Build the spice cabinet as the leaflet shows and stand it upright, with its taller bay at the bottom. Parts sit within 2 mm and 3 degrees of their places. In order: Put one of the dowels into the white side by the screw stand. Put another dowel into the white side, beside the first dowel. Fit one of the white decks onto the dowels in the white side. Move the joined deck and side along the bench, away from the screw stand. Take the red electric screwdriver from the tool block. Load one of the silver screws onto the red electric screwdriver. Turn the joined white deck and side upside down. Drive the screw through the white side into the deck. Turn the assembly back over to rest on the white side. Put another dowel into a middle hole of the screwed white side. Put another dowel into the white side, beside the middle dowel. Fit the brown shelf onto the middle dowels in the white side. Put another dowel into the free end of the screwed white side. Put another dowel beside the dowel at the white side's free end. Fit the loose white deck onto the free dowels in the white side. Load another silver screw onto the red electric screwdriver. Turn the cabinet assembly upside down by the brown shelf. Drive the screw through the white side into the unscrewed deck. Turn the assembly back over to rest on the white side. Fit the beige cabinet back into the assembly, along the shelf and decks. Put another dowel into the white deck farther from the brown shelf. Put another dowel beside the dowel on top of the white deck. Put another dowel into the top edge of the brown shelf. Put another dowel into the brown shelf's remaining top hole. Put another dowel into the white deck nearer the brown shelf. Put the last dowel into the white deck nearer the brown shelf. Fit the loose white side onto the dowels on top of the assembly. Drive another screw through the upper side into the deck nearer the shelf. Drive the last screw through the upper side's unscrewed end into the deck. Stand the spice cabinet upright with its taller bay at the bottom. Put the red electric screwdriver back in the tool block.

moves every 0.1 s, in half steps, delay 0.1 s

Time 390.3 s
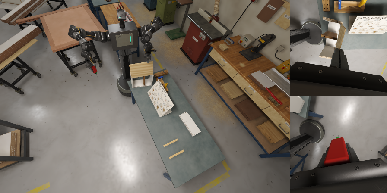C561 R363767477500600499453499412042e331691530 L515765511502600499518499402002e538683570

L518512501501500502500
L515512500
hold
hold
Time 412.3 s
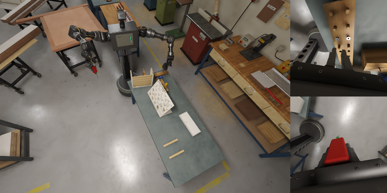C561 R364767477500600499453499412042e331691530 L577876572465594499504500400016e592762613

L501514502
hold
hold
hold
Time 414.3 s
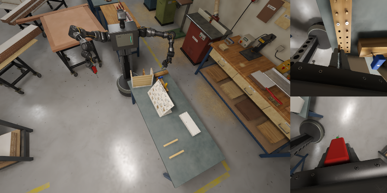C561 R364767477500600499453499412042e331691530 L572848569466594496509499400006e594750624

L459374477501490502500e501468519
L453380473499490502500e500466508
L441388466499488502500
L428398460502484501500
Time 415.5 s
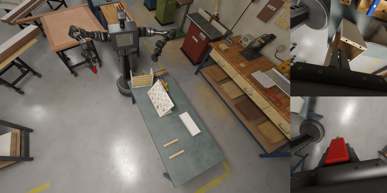C561 R364767477500600499453499412042e331691530 L524808541470594484546500411006e586733592

L385500434500472500500e432486374
L385500434499472502500e417488376
L385500434498472501500e405486382
L387500437498472499500e399484390
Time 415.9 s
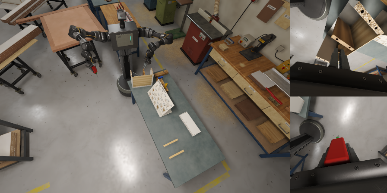C561 R364767477500600499453499412042e331691530 L498809527474594479564500423006e570730567

L387500437498472499500
L385498436500472500500
L387498437500472500500
L394502441500474500500
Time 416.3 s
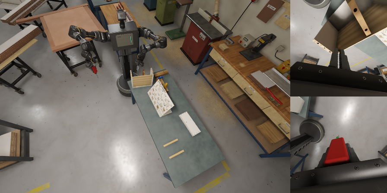C561 R364767477500600499453499412042e331691530 L478809515478594475576500435006e547728548

L413512452498480501500e401502451
L441522466498486501500
L472534482498492499500
L491538495
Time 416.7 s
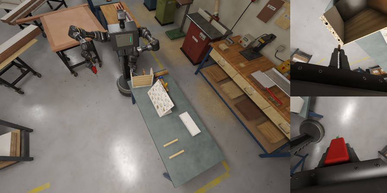C561 R363767477500600499453499412042e331691530 L462812506482594472583500445006e531730541

L502528501
hold
hold
hold
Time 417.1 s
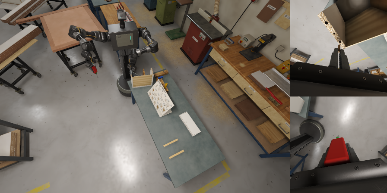C561 R364767477500600499453499412042e331691530 L462816506482594471584499446006e531733540

hold
hold
hold
L503500503
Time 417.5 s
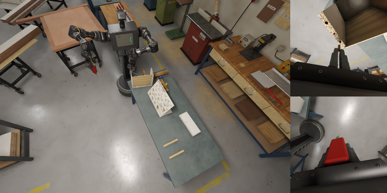C561 R364767477500600499453499412042e331691530 L462816506482594471584499445006e531733540

hold
hold
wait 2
L503502503
L505506505
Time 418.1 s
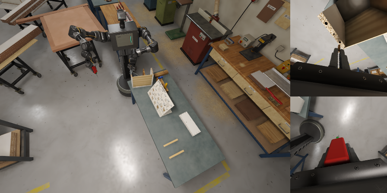C561 R364767477500600499453499412042e331691530 L462816506482594471584499445006e531733540

L505510505
L501512502
L499512502
L499512502
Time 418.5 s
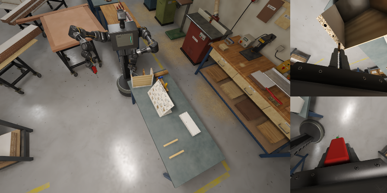C561 R364767477500600499453499412042e331691530 L463819507482594471584499446006e532735540

L499512502
L502510501
L500508500
hold
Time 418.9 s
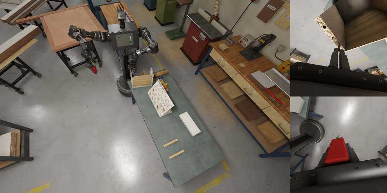C561 R364767477500600499453499412042e331691530 L463820507482594471584499445006e532736540

hold
L500500500
hold
hold
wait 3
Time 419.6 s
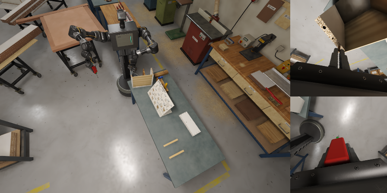C561 R364767477500600499453499412042e331691530 L463821507482594472584499445006e531736540

L500500500
L500504500
L500510500
L500514500
L501518498
L500518500
L500520500
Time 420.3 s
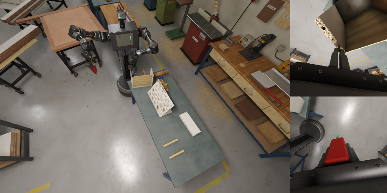C561 R364767477500600499453499412042e331691530 L463822507482594471584499446006e532738540

L500522500
L500524500
L500526500502500501500
L500528500
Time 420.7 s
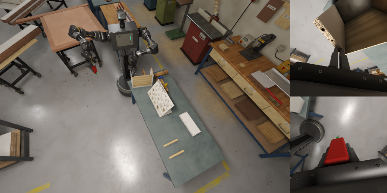C561 R364767477500600499453499412042e331691530 L463824507482594470584499446006e532739539

L500528500
L500530500
L501500498500500500500
L501500498502500501500
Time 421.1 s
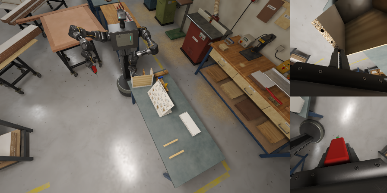C561 R364767478500600499453499412042e331691530 L463825507482594470584499446006e532740539

hold
hold
hold
hold
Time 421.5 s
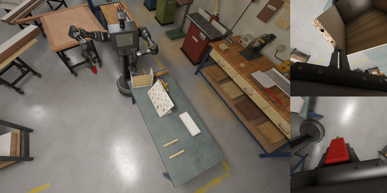C561 R364767477500600499453499412042e331691530 L463825507481594471584500446006e532740539

L501500502
L499500502501500498510
L501500502501500498508
hold
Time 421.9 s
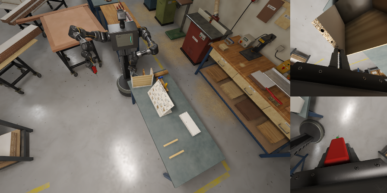C561 R364767477500600499453499412042e331691530 L463825507482594471584499446007e532740539

hold
L499498502
L500484500
L500472500
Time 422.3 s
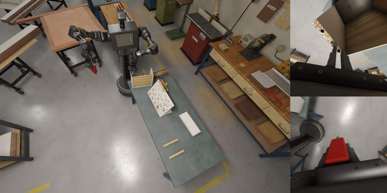C561 R364767477500600499453499412042e331691530 L463824507482594471584499446014e532739539

L501474502
L502488507
hold
hold
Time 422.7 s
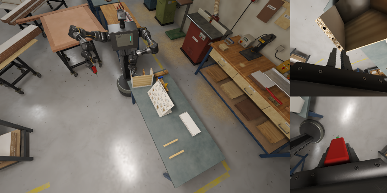C561 R364767477500600499453499412042e331691530 L463820507482594471584499446014e532737540

hold
L500500500500500500486
hold
L499500502
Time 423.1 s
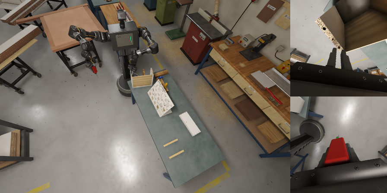C561 R364767477500600499453499412042e331691530 L463821507482594471584499446010e532737540

hold
hold
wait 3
L500502500
L500506500
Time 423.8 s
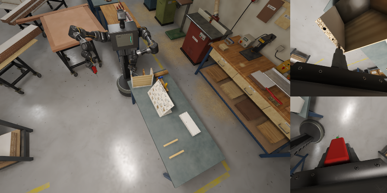C561 R364767477500600499453499412042e331691530 L463821507482594471584499446000e532737540

L501510502
L501512502
L502512501
L500512500
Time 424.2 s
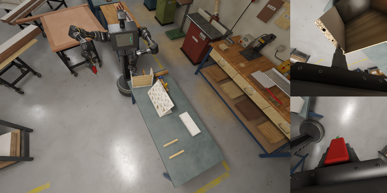C561 R364767477500600499453499412042e331691530 L463823507482594471584499446000e532739540

L500514500
L500518500
L500524500502500501500
L500528500
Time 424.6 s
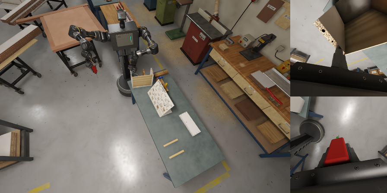C561 R364767478500600499453499412042e331691530 L463823507482594470584499446000e532740540

L500532500
L500538500
L500540500
L501502496502500501500
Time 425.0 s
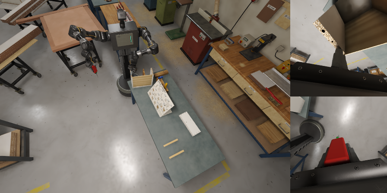C561 R364767478500600499453499412042e331691530 L463823507481593469584499446000e533740540

L501502498504500499500
hold
hold
hold
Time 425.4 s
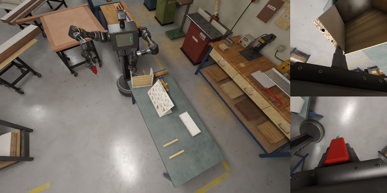C561 R364767477500600499453499412042e331691530 L463823507482594471584499446000e533740540

hold
L511484507502504501500
R501500498 L527466515502508501500
L560466531500514500500
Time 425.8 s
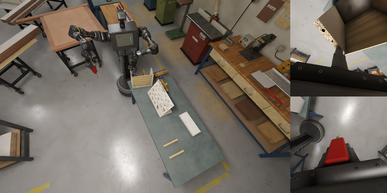C561 R364767477500600499453499412042e331691530 L464821508481594471583500444000e535738541

L591484547500520500500
L611496557500524500500e620496569
L617500558502526501510
L617500558502528501507
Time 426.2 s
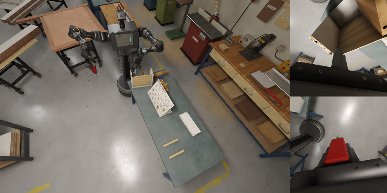C561 R364767477500600499453499412042e331691530 L482818517478594474575499434000e556737553

L617500558502528501508
L617500558500528500500
L615500558501526498506e590500613
L615500560501526498500
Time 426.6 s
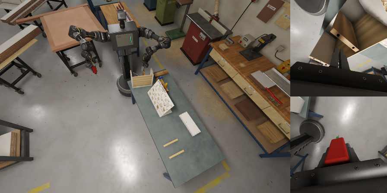C561 R364767477500600499453499412042e331691530 L508818529472594480559500419010e577739575

L615498558502528501500
L617500558502528501500
L619500559500528500504
L616504560501528498500
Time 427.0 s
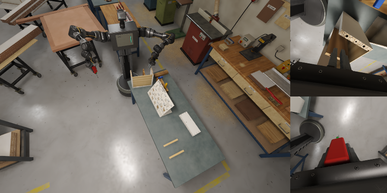C561 R364767477500600499453499412042e331691530 L528818539469594485545501411014e589740598

L615508558500526500500e526502596
L613520557500526500500
L612534555500526500500
L602556552501524498500
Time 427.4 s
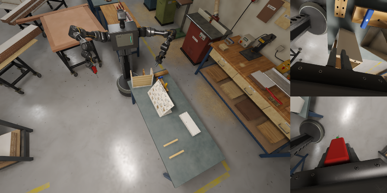C561 R364767477500600499453499412042e331691530 L551820551467594490528500404014e593742616

L593576546501522498504
L578594540501520498500
L567606535501516498500
L555614527501512498500e499530479
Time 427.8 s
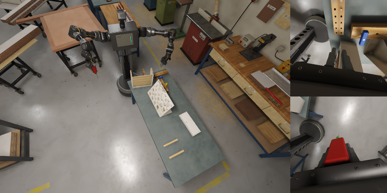C561 R364767477500600499453499412042e331691530 L568836559465594496514501401018e594748619

L545618524501510498500
L540614521501510498500
L536604520498508499500
L527580514498506499500
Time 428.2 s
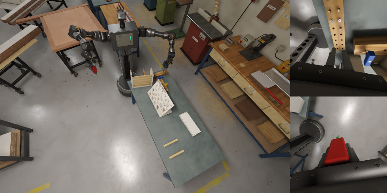C561 R364767477500600499453499412042e331691530 L577859564466594499507502400018e593756613

L520558511499504498500
L509530505
hold
L501498498500500500500
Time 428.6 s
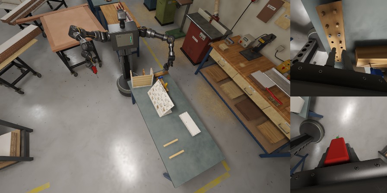C561 R364767477500600499453499412042e331691530 L581869566466594499504501400018e592760611

L500498500
hold
hold
hold
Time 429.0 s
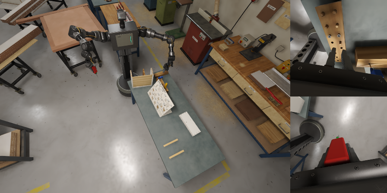C561 R364767477500600499453499412042e331691530 L581869566466594500504501400018e592760610

hold
L498500499
hold
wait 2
L498514499
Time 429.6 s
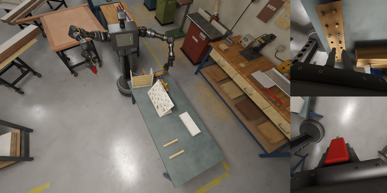C561 R364767477500600499453499412042e331691530 L581869566466594500504501400018e592760610

L498528499
L498534499
L501530498
L499528498
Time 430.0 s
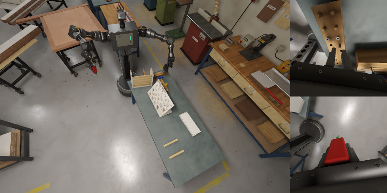C561 R364767477500600499453499412042e331691530 L580874565466594500504501400018e591763608

L500524500
L499516502
hold
hold
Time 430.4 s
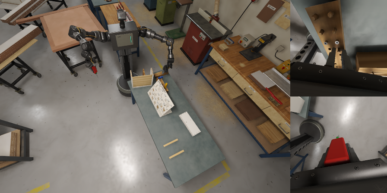C561 R364767477500600499453499412042e331691530 L580878565466594500504501400018e590765606

hold
L500498500500500500482
hold
hold
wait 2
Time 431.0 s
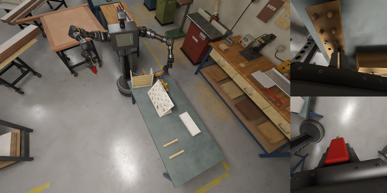C561 R364767477500600499453499412042e331691530 L580878565466594500504501400006e590765606

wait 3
L499474502
L499448502
L494424500
L485416502e512448532
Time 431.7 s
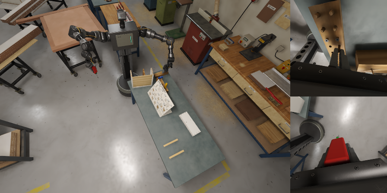C561 R364767477500600499453499412042e331691530 L580871565466594499504501400006e592760610

L474400503500498500500
L465386505502498501500
L460374504502498501500
L456376503504498501500
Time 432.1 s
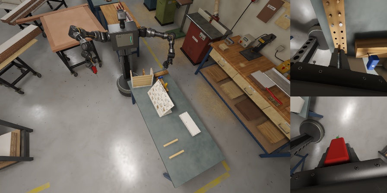C561 R364767477500600499453499412042e331691530 L575851566467594499506501400006e594750620

L444382500506498502500
L427388493
L409406484507500504500e495464474
L395424476509500505500
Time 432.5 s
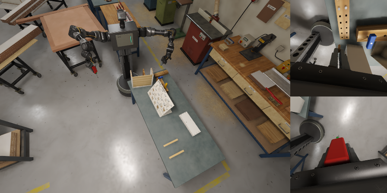C561 R364767477500600499453499412042e331691530 L563828565467594501507503400006e594744622

L382448469511502507500
L375466465511504507500
L372480462512504509500
L368486461512504509500e470488388
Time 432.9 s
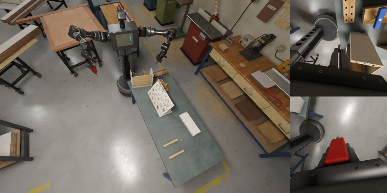C561 R364767477500600499453499412042e331691530 L537818558463593509505511401006e591739605

L370490461510502509500e463490391
L370490461510502509500e451494388
L369490463510502509500e448500391
L370490461510504509500
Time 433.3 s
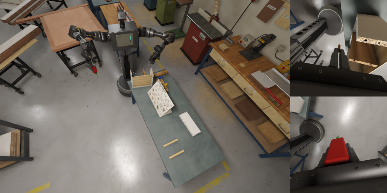C561 R364767477500600499453499412042e331691530 L515816551459590515503518402006e582738583

L370490459510502509500
L372490460509500506500
L375488456505494503500e423502409
L376486452500488500500e419498416
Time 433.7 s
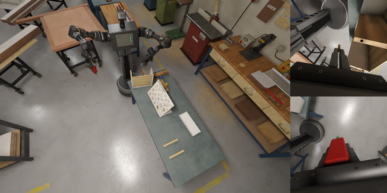C561 R364767477500600499453499412042e331691530 L486814542455587522501525403006e567739562

L384482446489474493500e420490429
L396482441483464487500e419482437
L418480443476456483500e425470449
L440482447474454481500e421460456
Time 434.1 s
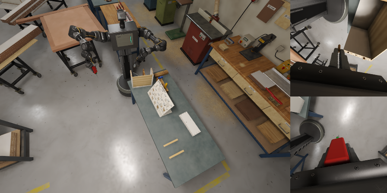C561 R364767477500600499453499412042e331691530 L467811532458590508520518404006e551736549

L461496459476460483500
L473510470483470487500
L488528484489482493500
L498536493
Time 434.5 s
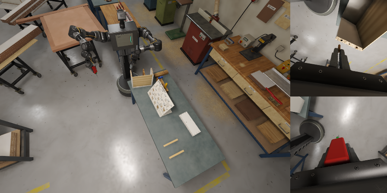C561 R364767477500600499453499412042e331691530 L459812525469594485545500411006e539732543

L504530499
hold
hold
hold
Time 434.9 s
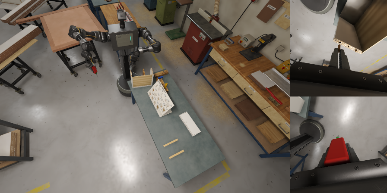C561 R364767477500600499453499412042e331691530 L459816524469594484545500411006e539736543

hold
L498502501
L498506499
L501512498
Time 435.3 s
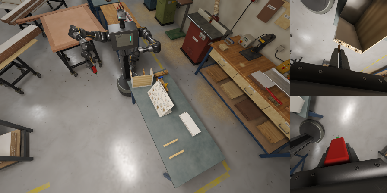C561 R364767477500600499453499412042e331691530 L459816524469594484545500411006e539736543

L500512500
L499512502
L499512502
L500512500
